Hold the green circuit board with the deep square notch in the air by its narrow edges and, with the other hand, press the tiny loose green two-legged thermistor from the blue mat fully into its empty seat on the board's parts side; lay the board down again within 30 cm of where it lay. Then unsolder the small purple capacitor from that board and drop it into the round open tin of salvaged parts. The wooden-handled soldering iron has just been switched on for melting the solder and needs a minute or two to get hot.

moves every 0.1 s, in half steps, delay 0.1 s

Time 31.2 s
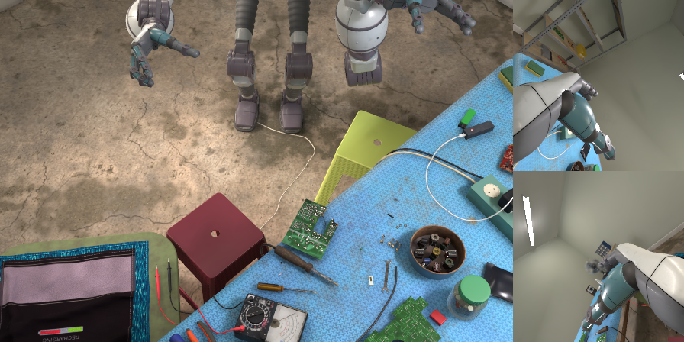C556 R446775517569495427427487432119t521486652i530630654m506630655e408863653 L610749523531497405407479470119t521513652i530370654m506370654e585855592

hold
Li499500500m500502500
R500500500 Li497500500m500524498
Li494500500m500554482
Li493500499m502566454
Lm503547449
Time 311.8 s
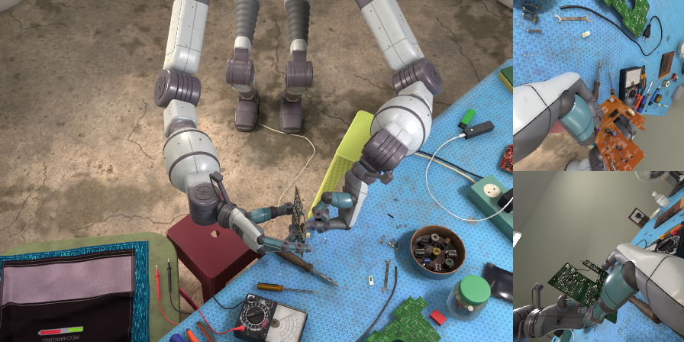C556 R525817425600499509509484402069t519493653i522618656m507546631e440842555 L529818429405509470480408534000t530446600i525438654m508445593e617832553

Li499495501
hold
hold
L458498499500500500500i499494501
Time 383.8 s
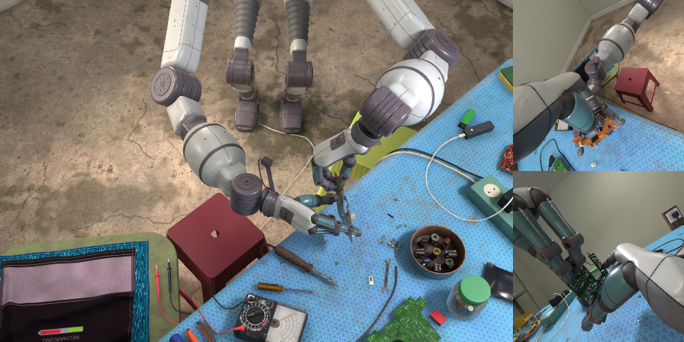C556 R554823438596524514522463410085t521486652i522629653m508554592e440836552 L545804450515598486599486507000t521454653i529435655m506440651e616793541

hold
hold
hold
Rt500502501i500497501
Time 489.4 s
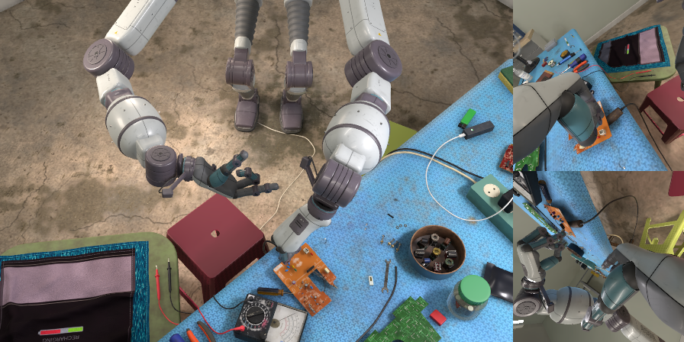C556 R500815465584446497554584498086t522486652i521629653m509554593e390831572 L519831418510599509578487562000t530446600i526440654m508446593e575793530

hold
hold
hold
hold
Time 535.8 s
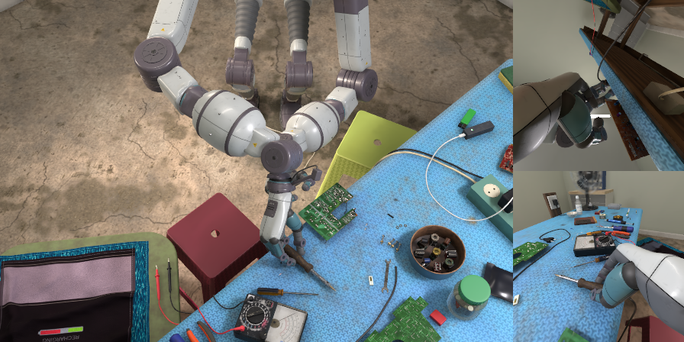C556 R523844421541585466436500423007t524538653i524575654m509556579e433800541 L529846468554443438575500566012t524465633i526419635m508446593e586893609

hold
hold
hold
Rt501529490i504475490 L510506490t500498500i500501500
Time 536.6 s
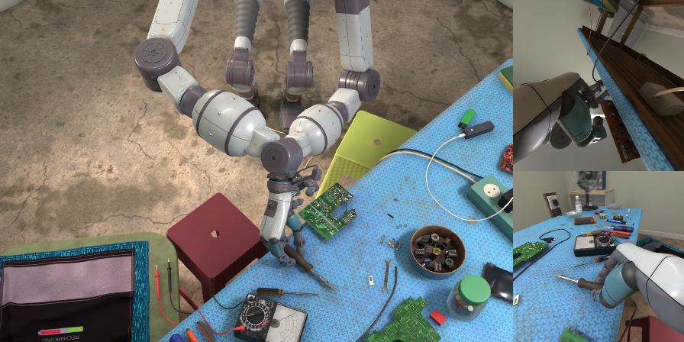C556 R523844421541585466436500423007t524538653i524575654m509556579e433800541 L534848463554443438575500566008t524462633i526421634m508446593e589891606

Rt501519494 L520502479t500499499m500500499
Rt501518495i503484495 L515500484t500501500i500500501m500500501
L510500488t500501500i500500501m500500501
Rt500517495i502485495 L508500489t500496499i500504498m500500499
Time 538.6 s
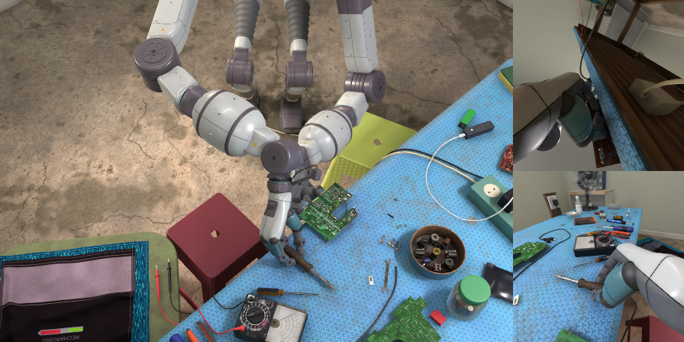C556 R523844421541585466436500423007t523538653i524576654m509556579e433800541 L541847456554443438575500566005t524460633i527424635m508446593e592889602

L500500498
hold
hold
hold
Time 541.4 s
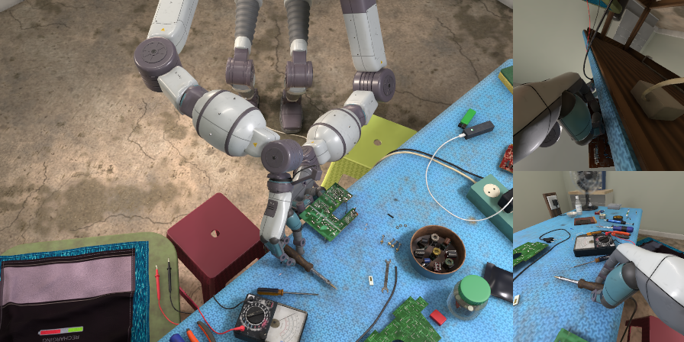C556 R523844421541585466436500423007t522538653i524575654m509556579e434800541 L541847455548443433581500558000t524454632i527431635m509445583e600886601

Lm500500496
Lm500499497
hold
hold
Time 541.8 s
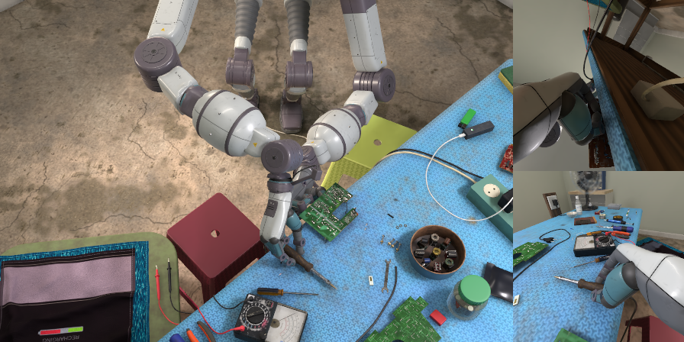C556 R523844421541585466436500423007t522538653i524575654m509556579e433800541 L541847455548443433581500558000t524454632i527431635m509445579e600886601

R500490500
R500478500
R500462500
R499452504502498500500t503516495i502486496
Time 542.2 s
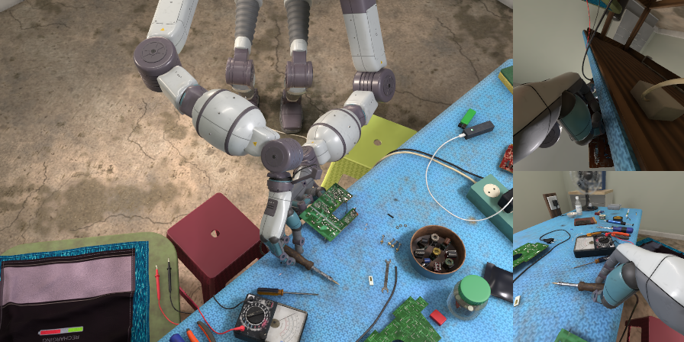C556 R523841421540585466436500423007t518539653i524575654m509556579e433798541 L541847455548443433581500558000t524454632i527431635m509445579e600886601

R496444513503488507500e482464501
R491444527504480513500e469460505
R487454536505474517500e462462507
R489470541505470517500t505515496e460470509 L500500500
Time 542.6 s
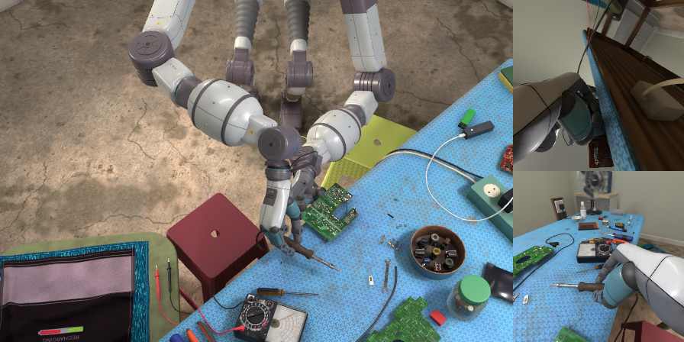C556 R521830425538588471444497417007t518539652i524576655m509556579e428791541 L541847455548443433581500558000t524454632i527431635m509445579e600886601

R487480538507468519500e462472509
R487482540507468519500e466474510
R489478541507468519500e468474510
R489476541507470518500e470472511
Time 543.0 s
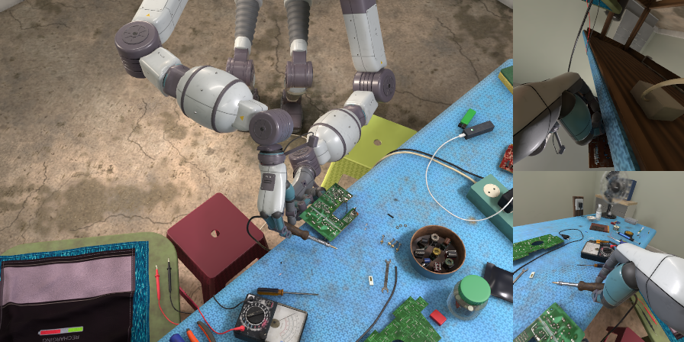C556 R518826434530594483465494407007t520539653i524576655m509556579e420785544 L541847455548443433581500558000t524454632i527431635m509445579e600886601

R488480543507470519500
R489478541507468519500
R489480541507468519500
R489480541507470518500
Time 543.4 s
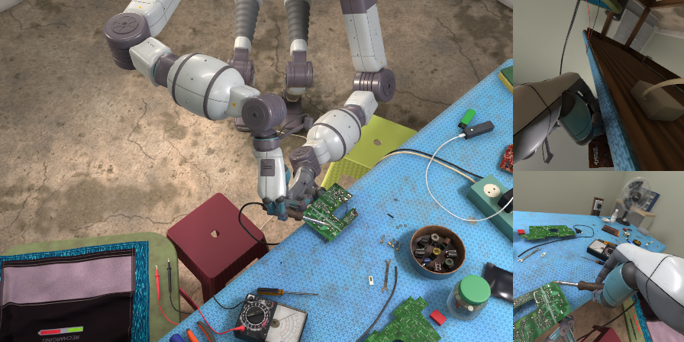C556 R515822444519598493488495401007t520539653i524576655m509556579e415780546 L541847455548443433581500558000t524454632i527431635m509445579e600887601

R489482541507472518500e482472509
R489486539507472518500e484474507
R493496529504478513500e489484506
R496508520503486509500
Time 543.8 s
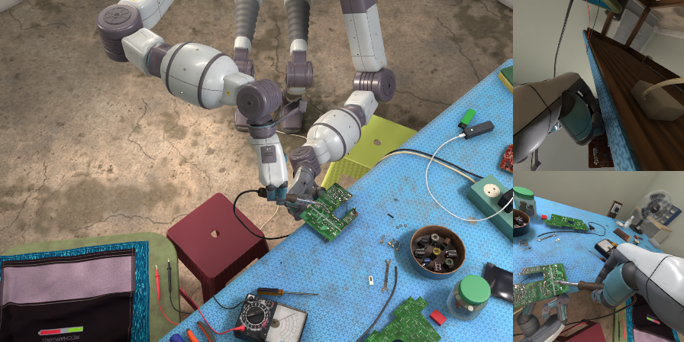C556 R512819453506600499509499400007t520539653i524576655m509556579e411775547 L541847455548443433581500558000t524454632i527431635m509445579e600886601

R497512508
R500516502502498500500
R500512500502500500500
R500508500t504516495
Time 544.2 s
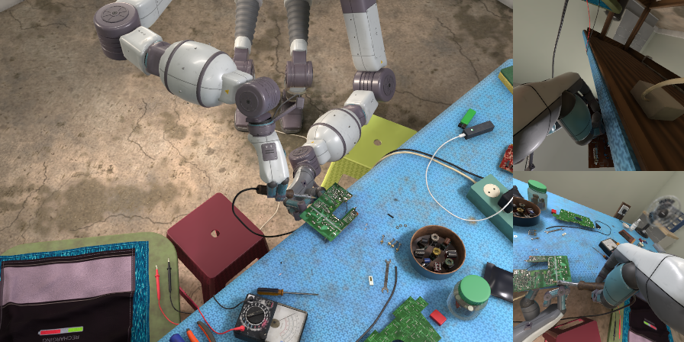C556 R512822454504600501513500401007t520539653i524576655m509556579e411776548 L541847455548443433581500558000t524454632i527431635m509445579e600886601

R500504500
hold
hold
hold
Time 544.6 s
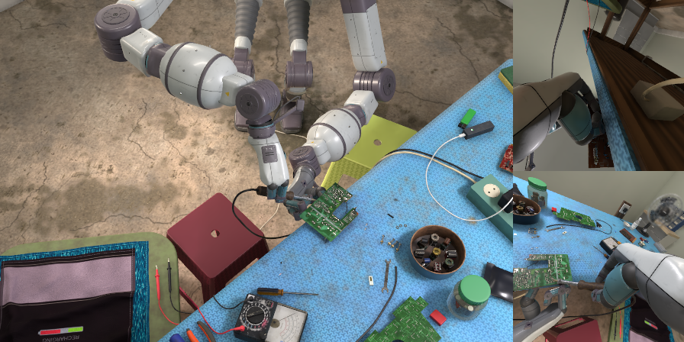C556 R512822454503600501513500401007t521539653i524576655m509556579e411777547 L541847455548443433581500558000t524454632i527431635m509445579e600886601

hold
hold
R502502498t504518495i503482494
R505506495t504521494i504480493
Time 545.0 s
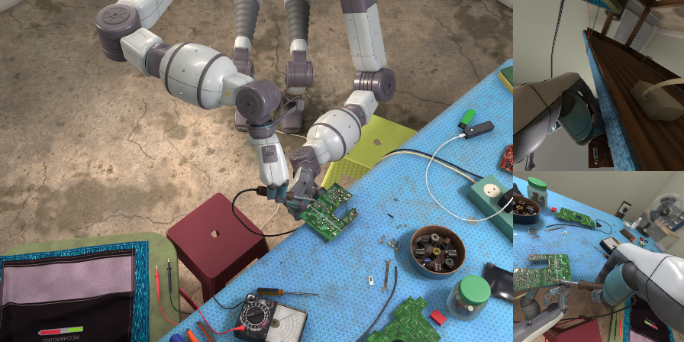C556 R512822454504600501513500401007t521539653i524576655m509556579e411777547 L541847455548443433581500558000t524454632i527431635m509445579e600886601

R505508493t504522493i504478492
R503508494
R503510494
R503510496
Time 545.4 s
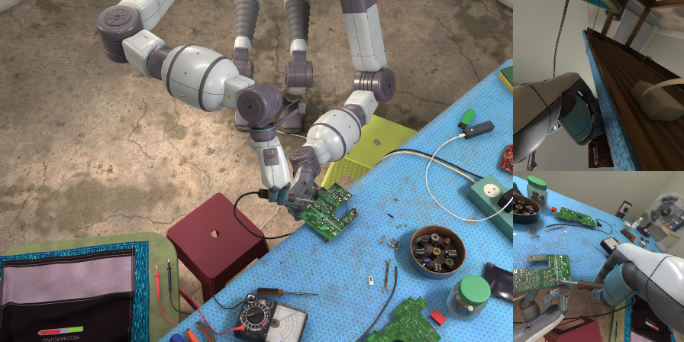C556 R513824453504600501513500401006t522540653i524576655m509556579e412778547 L541847455548443433581500558000t524454632i527431635m509445579e600886601

R502506498
hold
hold
R500500500
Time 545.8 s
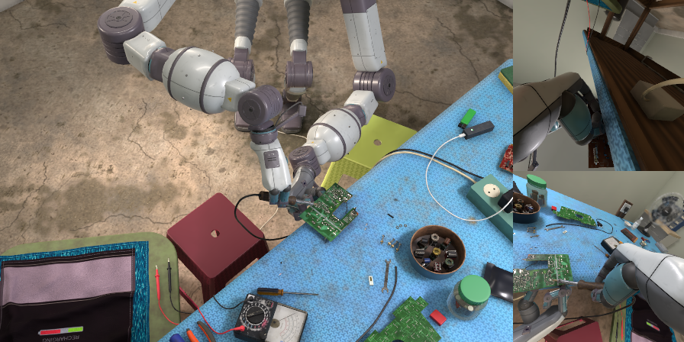C556 R513825452503600501513500401006t522540653i524576655m509556579e413778547 L541847455548443433581500558000t524454632i527431635m509445579e600886601

R500502500
R500504500
R500506498
R500506498
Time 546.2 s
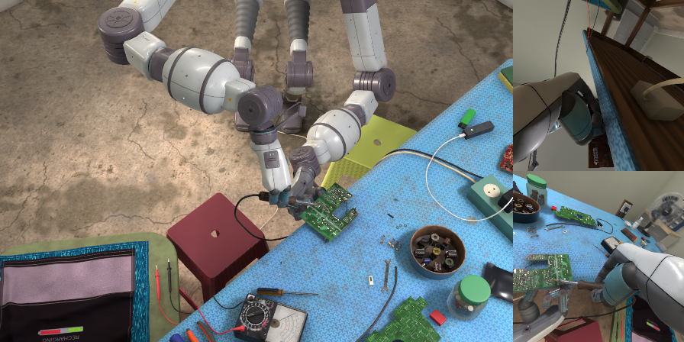C556 R513826452504600501513500401006t522540653i524576655m509556579e413779547 L541847455548443433581500558000t524454632i527431635m509445579e600886601

R500506500
R500504500
Lt501493497i501508496m500500499
hold
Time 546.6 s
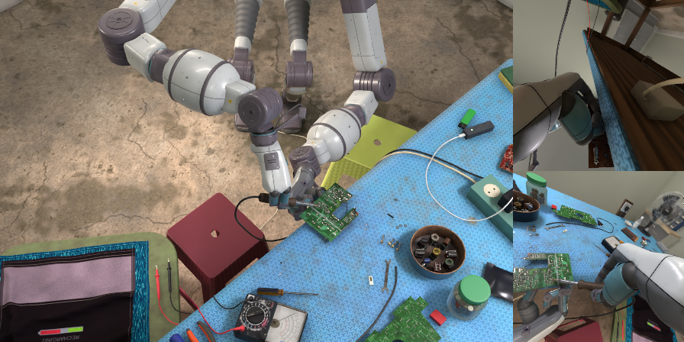C556 R513827452504600501513500401006t522540653i524576655m509556579e413779547 L541847455548443433581500558000t524454632i527431635m509445579e600886601

R500500500
hold
hold
hold
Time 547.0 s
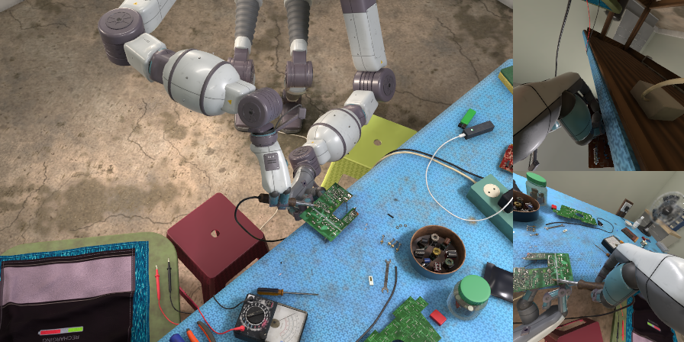C556 R513827452504600501513500401006t522540653i524576655m509556579e413779547 L541847455548443433581500558000t524454633i527431635m509445578e600886601

hold
hold
hold
hold
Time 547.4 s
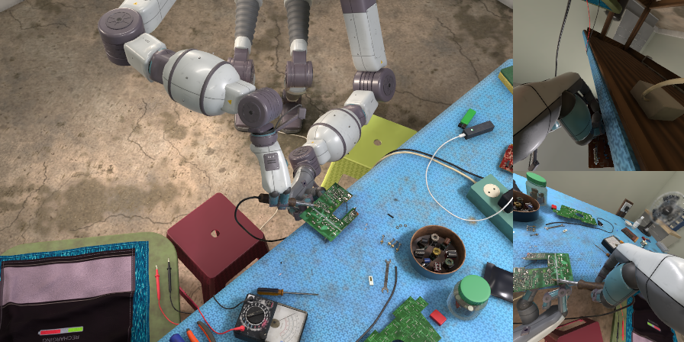C556 R513827452504600501513500401006t522540653i524576655m509556579e413779547 L541847455548443433581500558000t524454633i527431635m509445578e600886601

hold
hold
hold
hold
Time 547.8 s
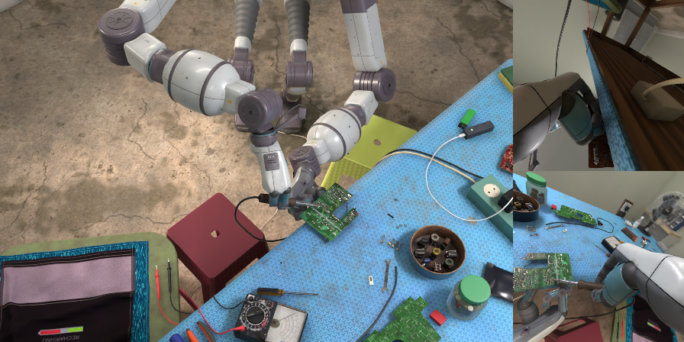C556 R513827452504600501513500401006t522540653i524576655m509556579e413779547 L541847455548443433581500558000t524454633i527431635m509445578e600886601

hold
hold
hold
hold
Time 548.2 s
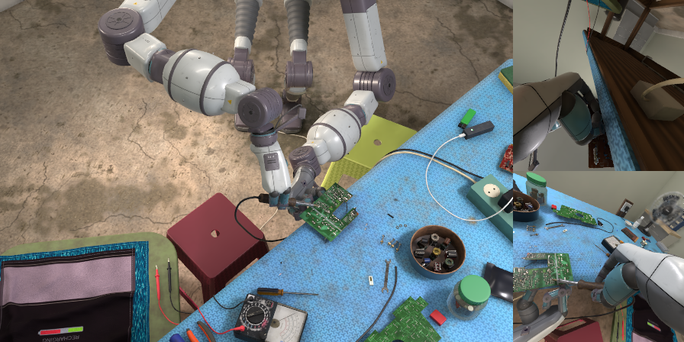C556 R513827452504600501513500401006t522540653i524576655m509556579e413779547 L541847455548443433581500558000t524454633i527431635m509445578e600886601

R500500500
hold
hold
hold
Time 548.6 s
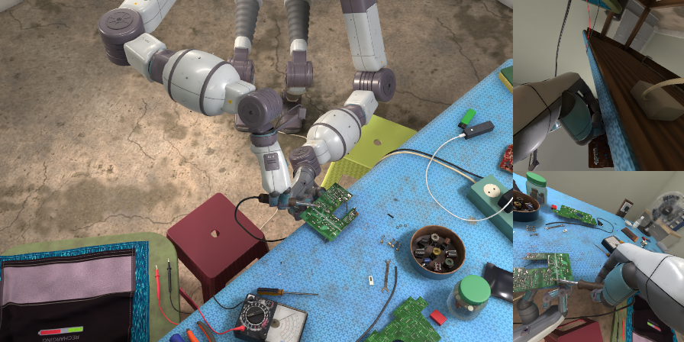C556 R513827452504600501513500401006t522540653i524576655m509556579e413779547 L541847455548443433581500558000t524454633i527431635m509445578e600886601

hold
Rt505522493
hold
R502498498
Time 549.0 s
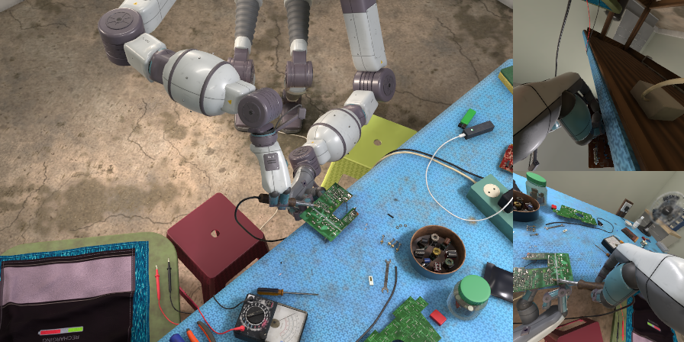C556 R513827452504600501513500401006t522540653i524576655m509556579e413779547 L541847455548443433581500558000t524454633i527431635m509445578e600886601

R511494484
R524488468
R538492448e559490478
R545498439e571494476 L500502500
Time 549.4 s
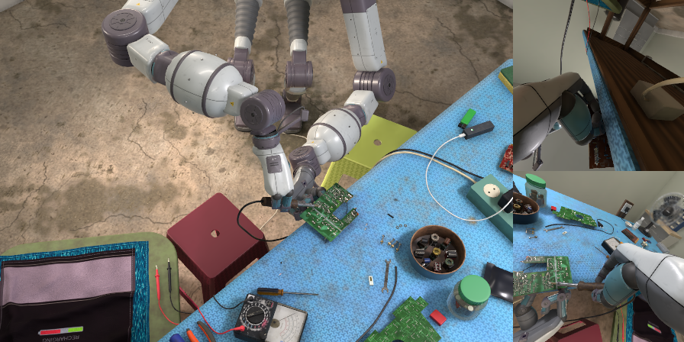C556 R516826447503600501513501401006t520540653i525576655m509556579e420778544 L541847455548443433581500558000t524454633i527432635m509445578e600886601

R537508452e558504482
R521514471e534508490 L500502500
R506512487e513506496
R501506496 L500502500
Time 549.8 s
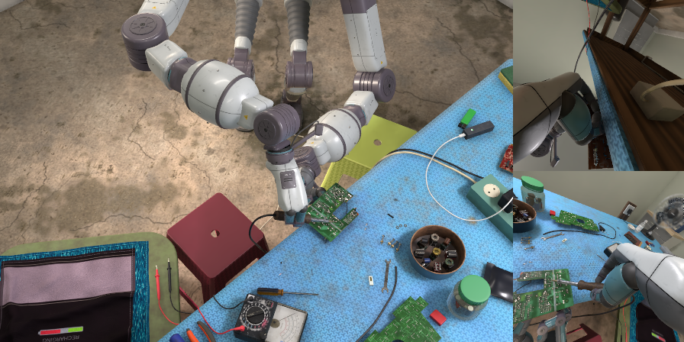C556 R523828439503600501513501401006t524540653i524576655m509556579e429779541 L541847455548443433581500558000t524454633i527432635m509445578e600887601

R500502500498500500500 L500504500
L498506502
L498508502t501494498i501506496
L498508502t501497499i501504498
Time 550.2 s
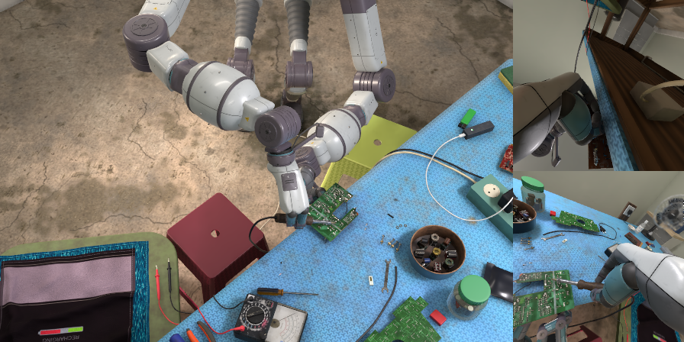C556 R523828439504600500513500401006t524540653i524576655m509556579e429779541 L541848455548443433581500558000t524454633i527432635m509445578e600887601

Li501503498
Li501504498
L500502500t501495498i501505497
Li501506497
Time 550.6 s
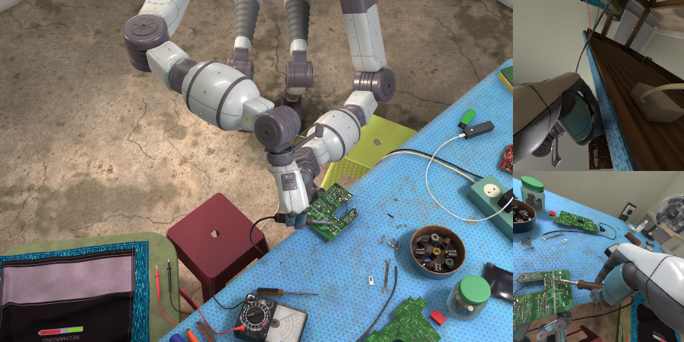C556 R523828439504600500513500401006t524540653i524576655m509556579e429779541 L540848456548443433581500558000t524454633i528431635m509445578e600887601

Lt501494498i501506496
Lt501493497i501507496
hold
Lt502492497i502508496
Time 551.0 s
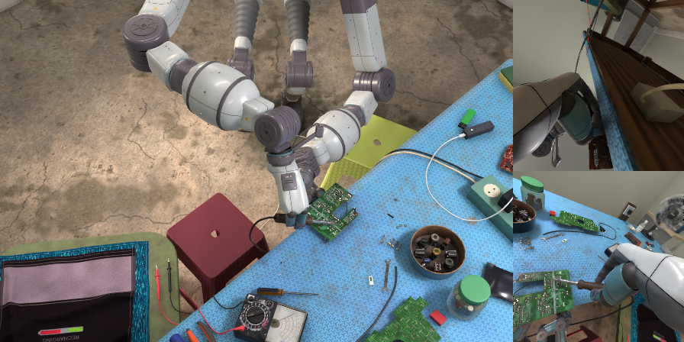C556 R523828439504600500513500401006t524540653i524576655m509556579e429779541 L540848456548443433581500558000t524454633i527432635m509445578e600887601

hold
hold
hold
Rt502522493
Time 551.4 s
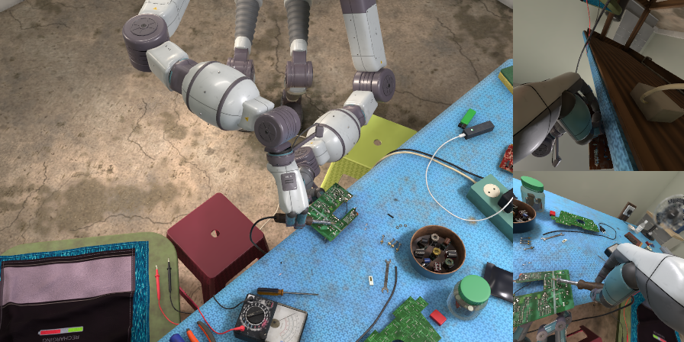C556 R523828439504600500513500401006t524540653i524576655m509556579e429779541 L540848456548443433581500558000t524454633i528432635m509445578e600887601

L500502500
L500502502
L497504504
L495506507
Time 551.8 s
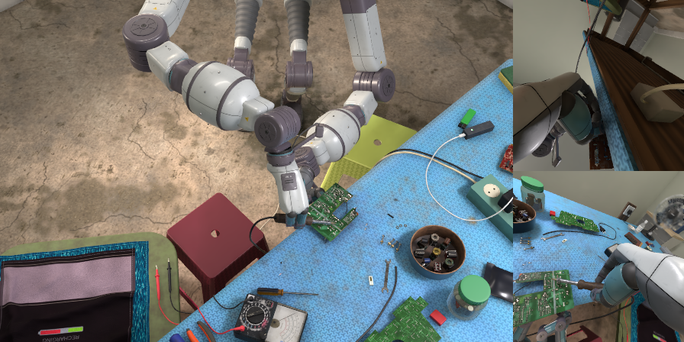C556 R523828439504600500513500401006t524540653i524576655m509556579e429779541 L540849456548443433581500558000t525454633i528432635m509445578e599887602

L490508510t501494498i500507496
R500496500 L487508516t501497499i500505497
R500490500 L482508519
R500480500 L477504526
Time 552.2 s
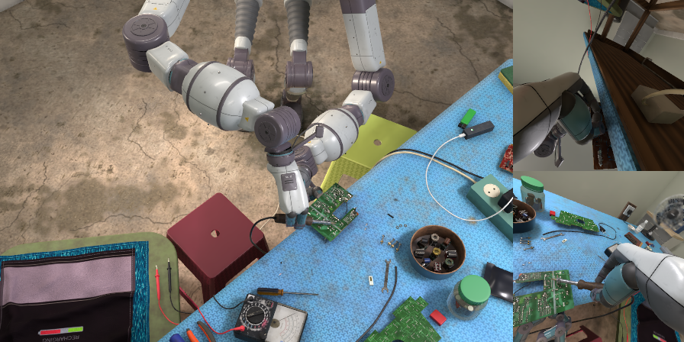C556 R523827439504600500513500401006t524540653i524576655m509556579e429779541 L538850459548443433581500558000t525454633i527432635m509445578e598888604

R498476500 L474500530t501496498
R496472497 L474498530
R495474495t501521493 L477496526
R497482495 L485496516
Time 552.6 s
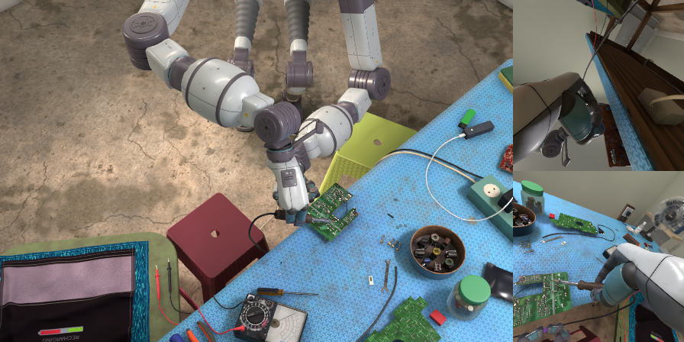C556 R522822438504600500513500401006t523540653i524576655m509556579e429777541 L533851465548443433581500558000t525454633i527432635m509445578e596891608

L495498505
hold
hold
hold
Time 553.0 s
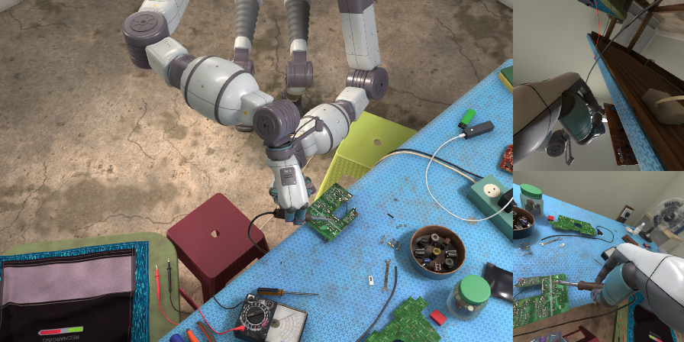C556 R522821438504600500513500401006t523540653i524576655m509556579e429777541 L531850466548443433581500558000t525454633i527432635m509445578e595891608

hold
R499496494499508494500 L500492502506500503500
R498494487496518487500 L497484504511500506500
R497492485495522485500 L495472507519500509500
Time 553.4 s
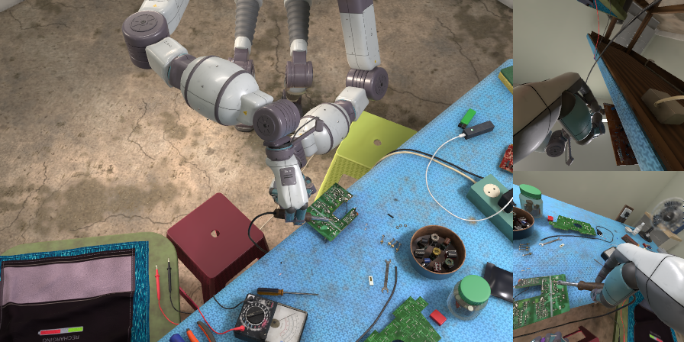C556 R522820436508600499507498400006t523540653i524576655m509556579e429777541 L531849466549446431581500558000t525454633i527432635m509445578e593892610

R497494485495522485500e493502503 L496466509525500510500t501495498e462514522
R498498487495522485500e494502501 L496458511526502515500e477506504
R498502487495522485500 L496454511528502515500t501493497i501506497e497494481
R499510486497522485500 L498454510532502516500e514482458
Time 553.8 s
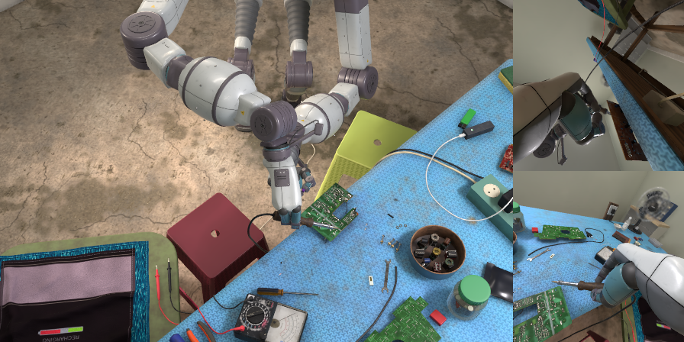C556 R522819434517598494492495400006t523540653i524576655m509556579e427778541 L531842468552462424582498557000t525454633i527432635m509445578e588893611

R497514483497522485500 L501454506534502516500t501492497i502508496
R499516486495522485500 L510454500535502519500
R499516486495522485500 L520456491535502519500
R499516486495522485500 L534458482533502518500t501492496
